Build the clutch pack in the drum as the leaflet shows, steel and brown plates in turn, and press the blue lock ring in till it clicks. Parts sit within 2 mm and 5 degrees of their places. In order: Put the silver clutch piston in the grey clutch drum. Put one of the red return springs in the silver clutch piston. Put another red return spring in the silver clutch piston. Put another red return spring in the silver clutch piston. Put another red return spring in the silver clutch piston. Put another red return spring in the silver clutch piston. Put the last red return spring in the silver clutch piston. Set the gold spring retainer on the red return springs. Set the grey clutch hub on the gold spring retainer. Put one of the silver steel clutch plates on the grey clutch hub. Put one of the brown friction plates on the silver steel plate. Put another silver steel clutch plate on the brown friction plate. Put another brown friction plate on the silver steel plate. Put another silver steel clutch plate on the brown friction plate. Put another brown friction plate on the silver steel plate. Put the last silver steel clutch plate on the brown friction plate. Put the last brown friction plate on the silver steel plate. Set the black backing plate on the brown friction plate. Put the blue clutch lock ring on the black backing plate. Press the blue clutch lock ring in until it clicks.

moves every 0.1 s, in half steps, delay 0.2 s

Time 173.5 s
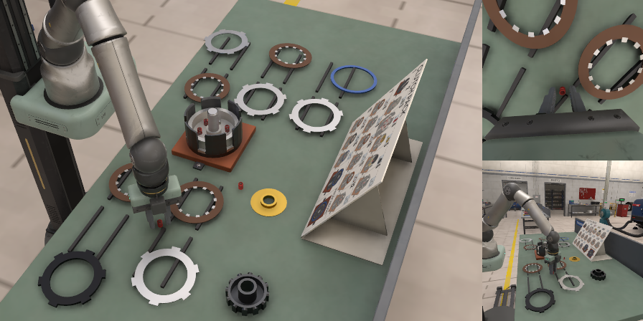C547 R448794470500600500596500529027e417673528

hold
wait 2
R501490502
R504480505
R508476517
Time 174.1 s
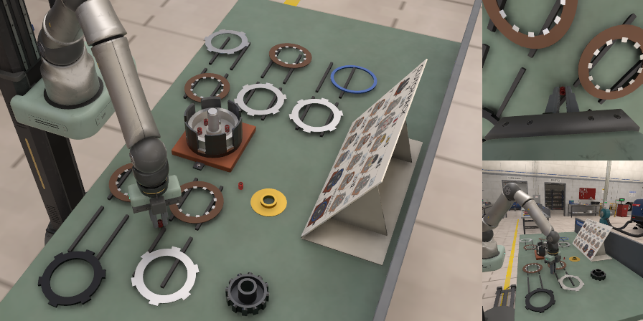C547 R448793470500600500596500529011e417673528

R515476529
R526470546500498500500
R533466561
R540464573
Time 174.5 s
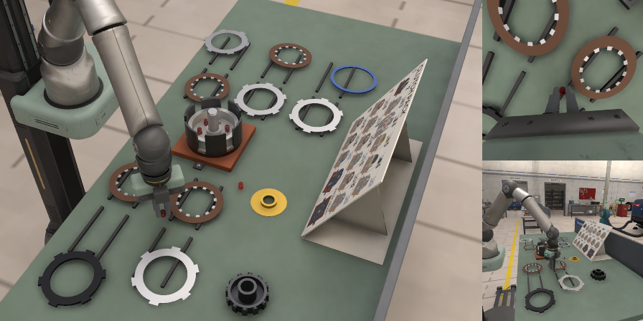C547 R451788475500600500596500530011e416670532

R544462577
R544460580
R543460579
R545460579
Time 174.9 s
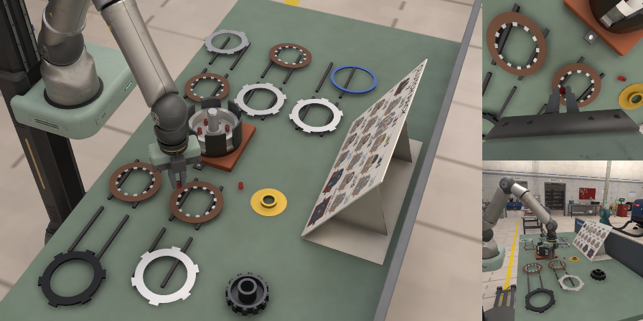C547 R460779491500600500595500530011e416664544

R545460579500498500500
R544462580
R544464580
R545472579
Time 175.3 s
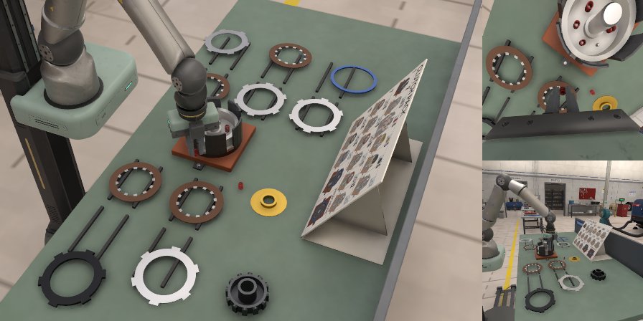C547 R470771509500600499595500531011e415659555

R543482576
R537490565
R527496550
R517502530
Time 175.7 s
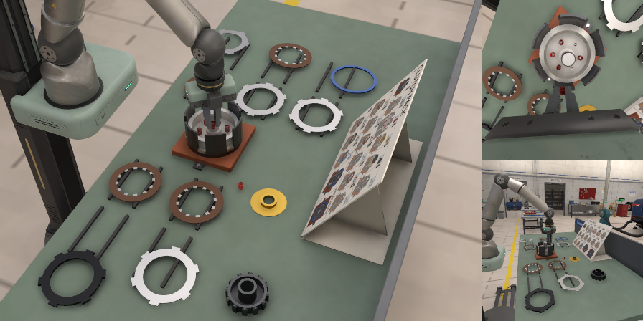C547 R479765524500600499595500531011e414656563

R511506517
hold
R501502502
hold
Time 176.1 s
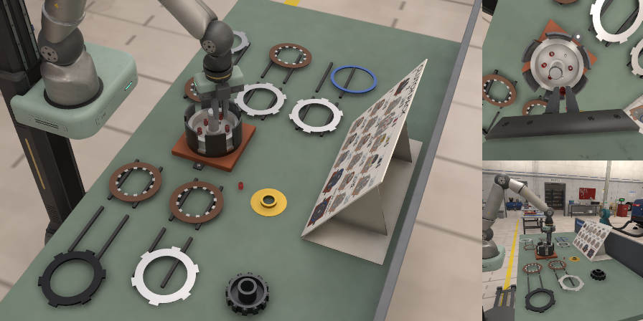C547 R483766533500600499595500531011e416656565

hold
R500508500500498500500
R498520501
R500538500
R500550500
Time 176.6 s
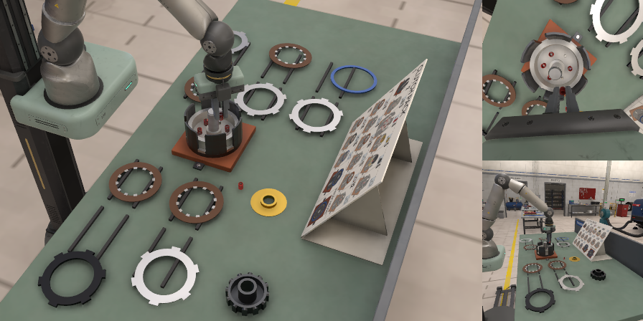C547 R483766533500600500595500532011e416657565

R500554500
R500548500
R500534500
R500524500
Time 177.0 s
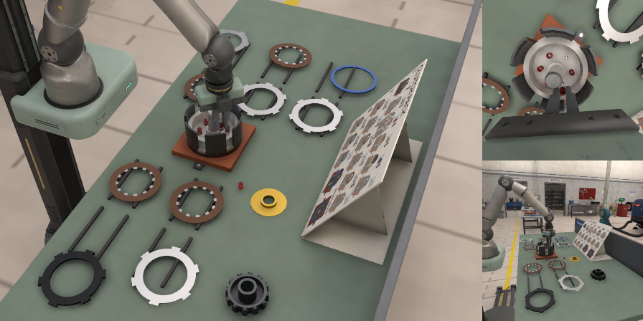C547 R483776533500600500595500532011e421659563

R500518500
R500514500
R500508500
R500506500500500500510
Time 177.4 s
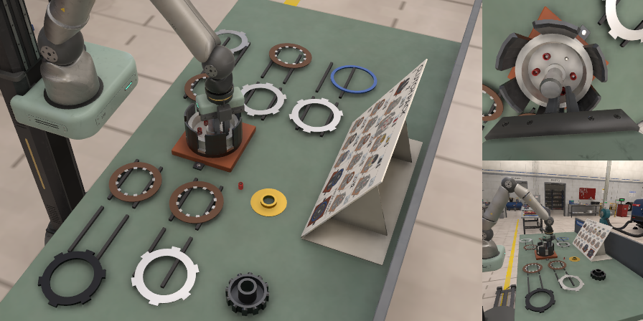C547 R483782533500600500595500532011e425662562

R500504500500500500508
hold
hold
hold
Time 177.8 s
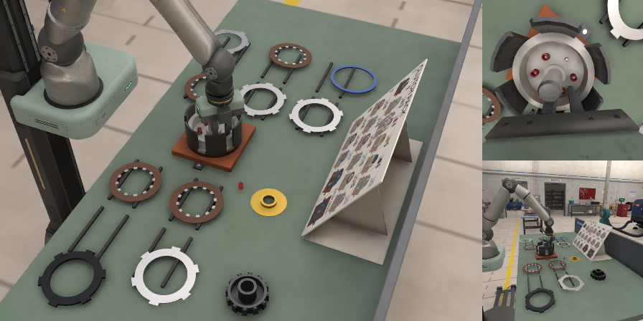C547 R483784533500600500595500532019e425662561

hold
R500484500
R500464500
R500438500
R500422497500502500500
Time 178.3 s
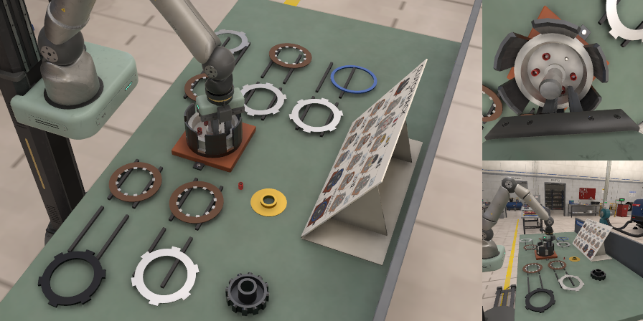C547 R483782533500600500595500532019e425662562

R503430488500508500500
R509452473501514502500
R520486448501518502500
R529514428500520500508
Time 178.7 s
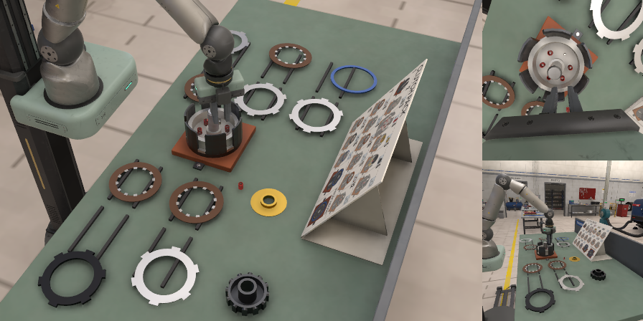C547 R484767531500600500596500528019e417657565

R530536419500522500500
R529548421500524500500
R530556425499522498500
R526556430499520498500
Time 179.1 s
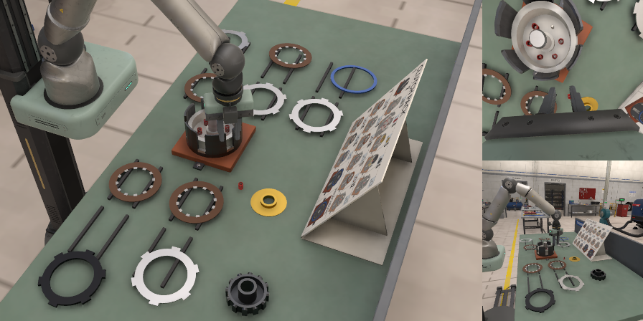C547 R489769517499600500599501514027e425663558

R519544447499516498500e530540461
R514532463499512498500
R508518478
R504510489500504500500
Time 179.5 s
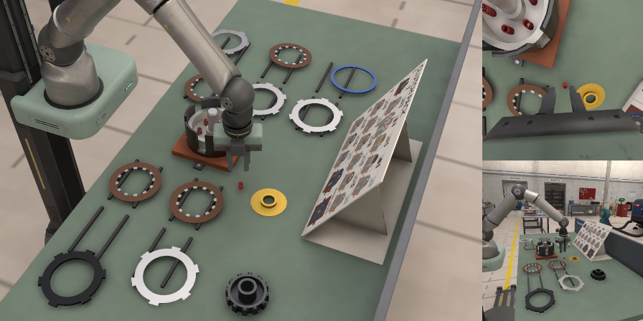C547 R495782501500600500600500498027e434673549

R502504496
hold
hold
hold
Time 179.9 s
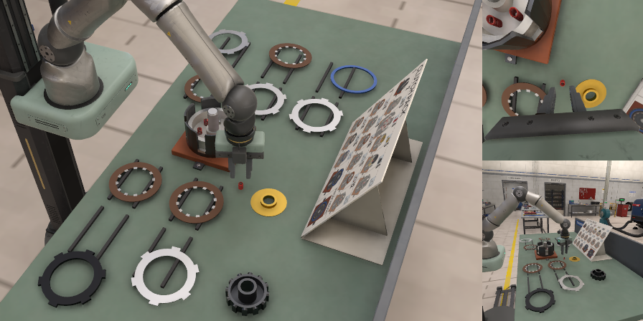C547 R496784499500600500600500495027e436676546

hold
R500508500
R500520500
R498532501
R498536501
R500532500
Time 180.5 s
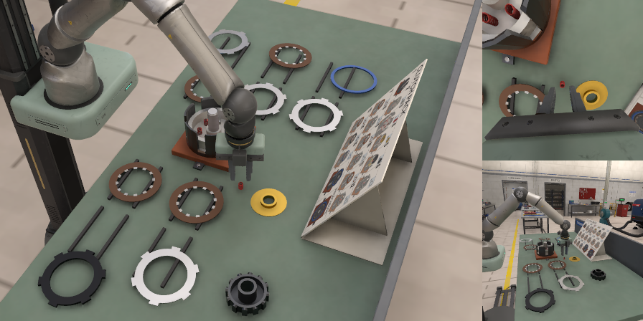C547 R496787499500600500600500495027e437677546

R500524500
R500514500
R500508500
hold
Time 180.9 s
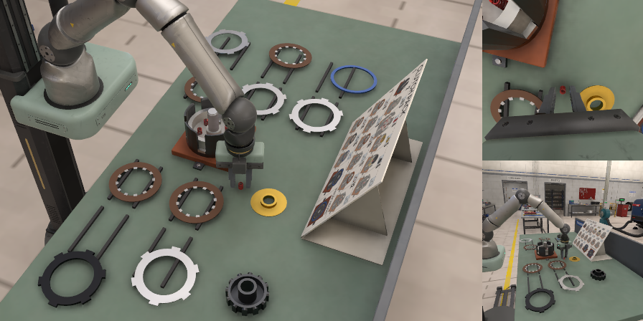C547 R495793499500600500600500495027e439679544

hold
R500498500500500500480
hold
R500500500
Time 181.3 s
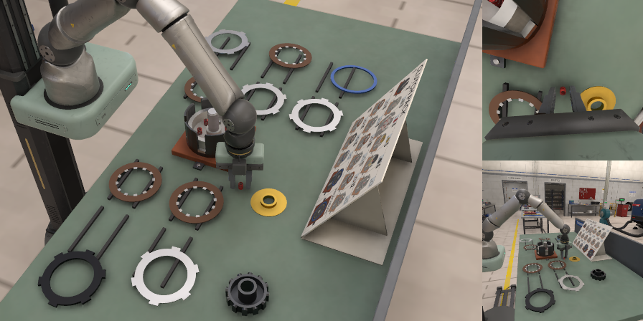C547 R495794499500600500600500495027e440680544

hold
hold
R500500500500500500496
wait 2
R500488503
R499476506
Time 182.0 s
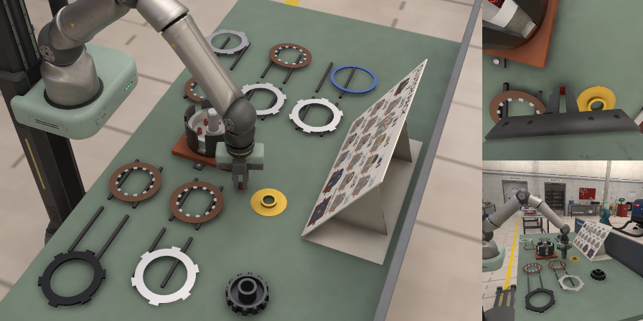C547 R495794499500600500600500495011e440680544

R496468514
R492462525
R487450541500502500500
R484440554
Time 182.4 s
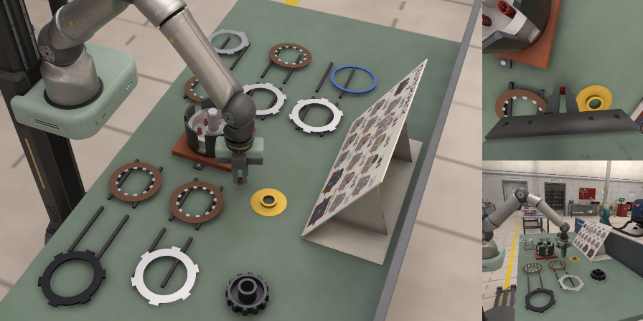C547 R495789501500600500600500495011e438677546

R482434561500502500500
R482432563
R479438570501502502500
R479446576
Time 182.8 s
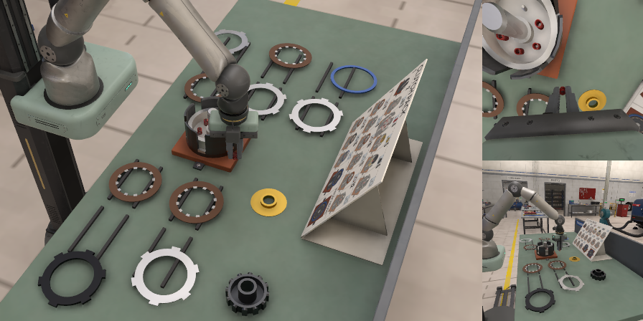C547 R492776512500600500600500494011e430667555

R477460583501502502500
R475474587501504502500
R477488580
R479496570
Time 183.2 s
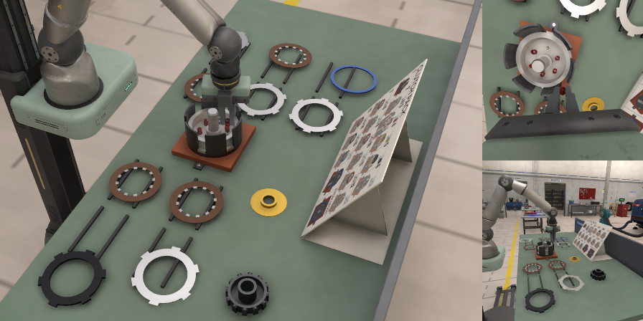C547 R487764529500600500600500492011e419658566

R485506555500502500500
R488512540
R493512523
R496510511
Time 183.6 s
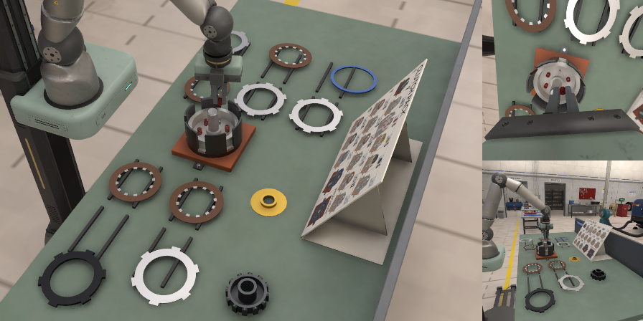C547 R483763545500600500600500490011e413655572

R498508504
hold
hold
hold
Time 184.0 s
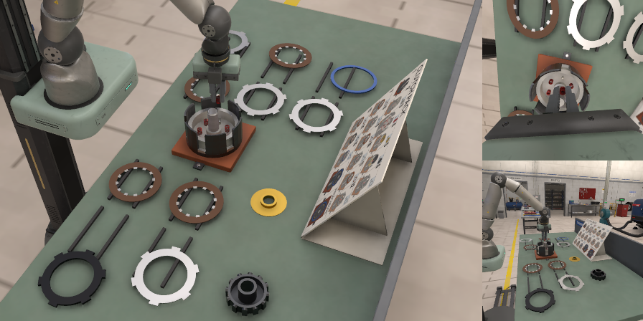C547 R481765548500600500600500490011e412654573

R502508499
R502520499
R500538500
R500550500
R500552500
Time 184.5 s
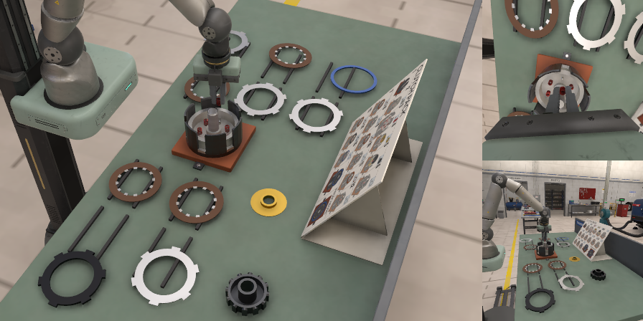C547 R482768548500600500600500490011e414655572

R500546500
R501536502
R501526502
R500518500
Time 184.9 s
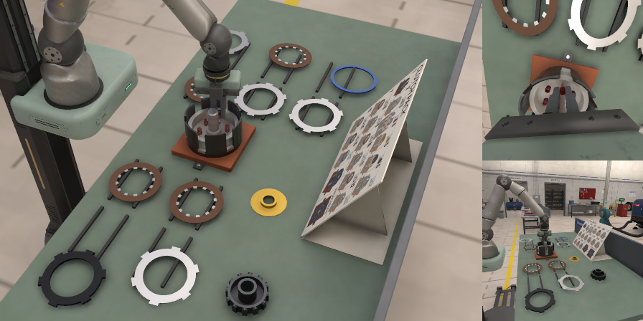C547 R482779548500600500600500490011e420658571

R498512501
R498508501
R500506500500500500510
R500504500500500500508
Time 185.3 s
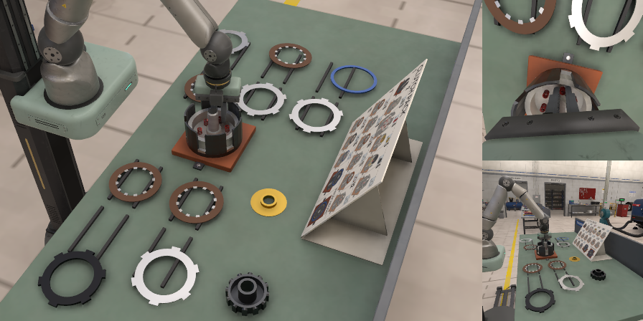C547 R482783548500600500600500490011e423659570

R500500500
hold
hold
hold
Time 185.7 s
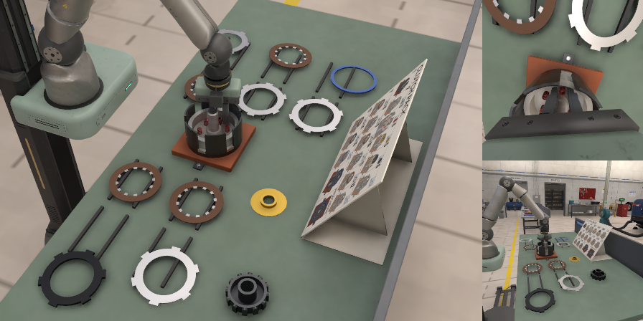C547 R482784548500600500600500490019e423660570

R500484500
R500462500
R500434500
R502418496
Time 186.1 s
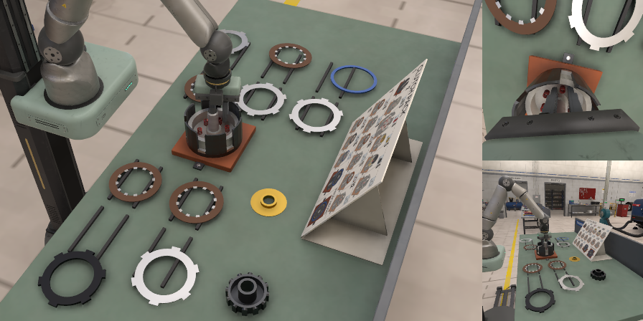C547 R482781548500600500600500490019e422659570

R509428480500496500500
R520452461500494500500
R536478436500492500500
R543496417500490500535
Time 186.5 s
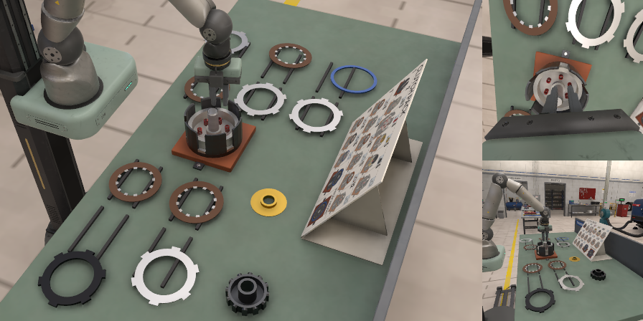C547 R483766545500600500600500492019e414655572

R549512407500492500500
R547520408500492500500
R547530411500490500500
R547538411500490500500
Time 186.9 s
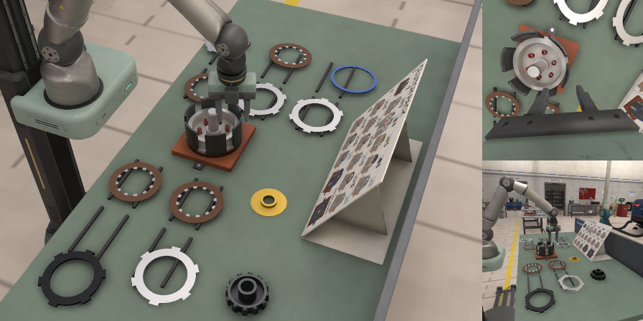C547 R493766527500600500600500499054e422660565

R545542413499492498500
R544546414499492498500
R543546417499492498500
R541546421499492498500
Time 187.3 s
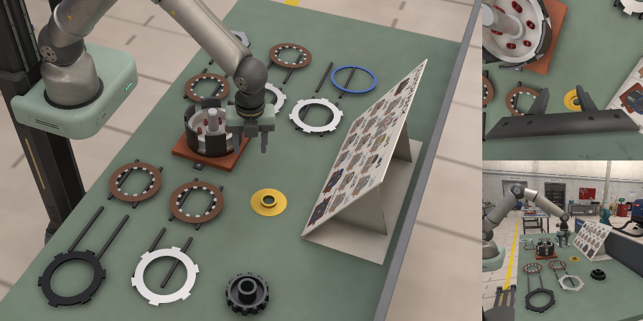C547 R503774507500600500600500506054e435672553

R534536434499494498500
R527528450500494500500
R519516469
R509510485
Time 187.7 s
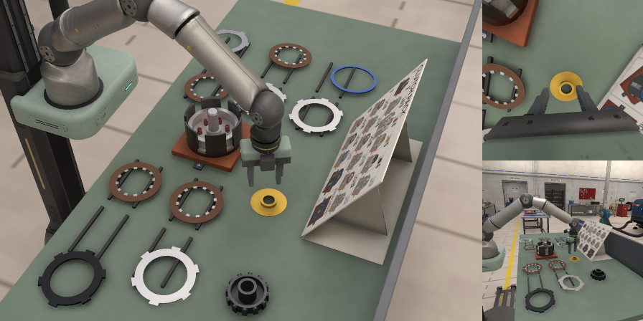C547 R511783490500600500599500511054e444686541

R503502495499500498500
hold
R500500500
hold
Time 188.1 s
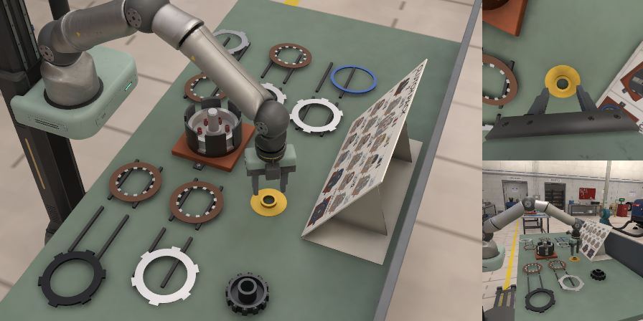C547 R513785487500600500599500513054e446692538

hold
R500508500500498500500
R500518500500496500500
R500530500500494500500
R500536500500494500500
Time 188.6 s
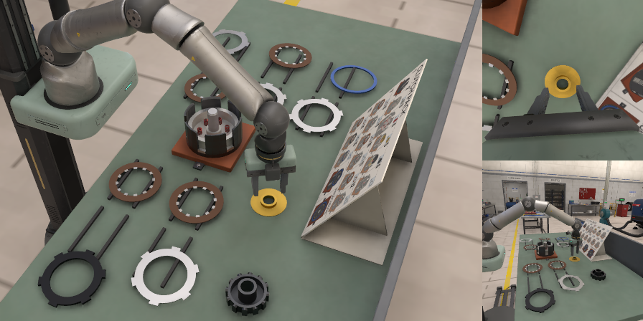C547 R513786487500600500599500514054e447692538

R500532500500496500500
R498524501
R500514500
R500508500
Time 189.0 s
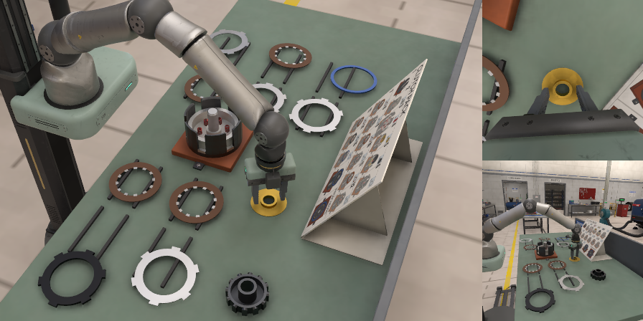C547 R513793487500600500599500517054e448695537

R500504500
hold
R500500500500500500477
hold
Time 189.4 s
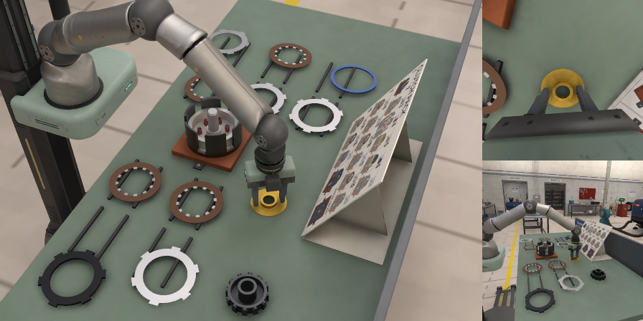C547 R513795487500600500599500517054e448696536

hold
hold
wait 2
R500488503
R498476507
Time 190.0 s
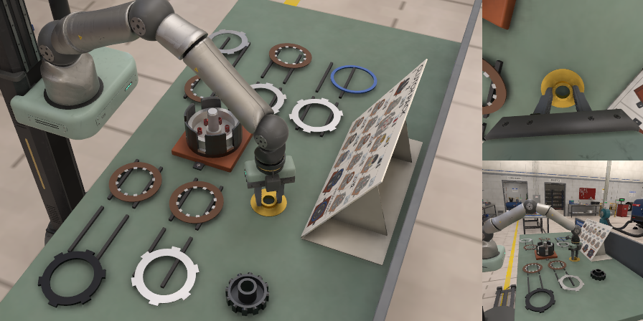C547 R513795487500600500599500517039e448696536

R490466516500498500500
R480462526
R470454542500496500500
R463446556500496500500
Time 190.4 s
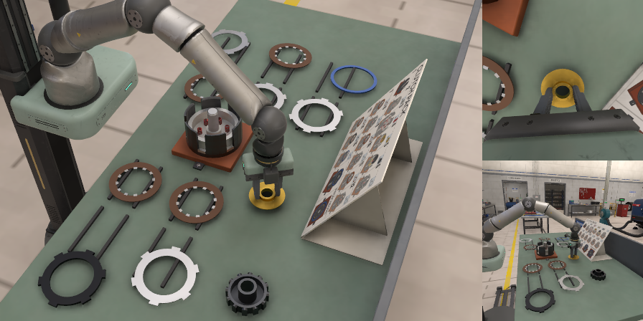C547 R511789490500600500598500518039e447692538

R457438565500496500500e450426540
R454436567501494502500
R453438569501494502500
R452444572
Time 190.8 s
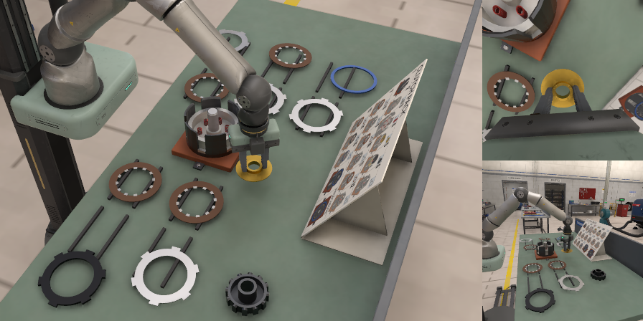C547 R502777503500600500598500521039e438677546

R449454577500496500500
R446466579501494502500
R445478582501494502500
R447488581501496502500
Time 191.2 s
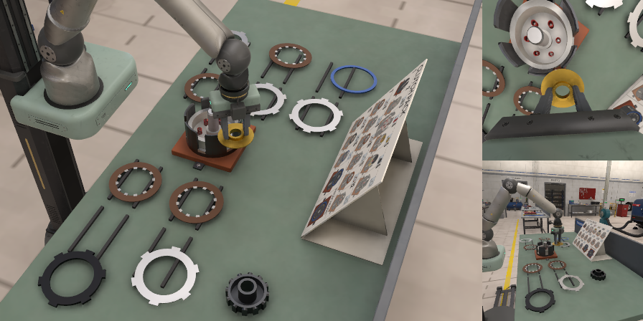C547 R491766519501600500597500525039e425663557

R454496570500496500500
R464500554
R476502534501498502500
R487504518
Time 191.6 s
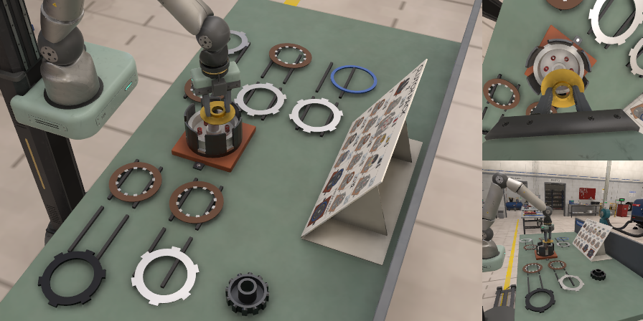C547 R480764536501600500596500528039e413655567

R495504507
hold
hold
R500506500
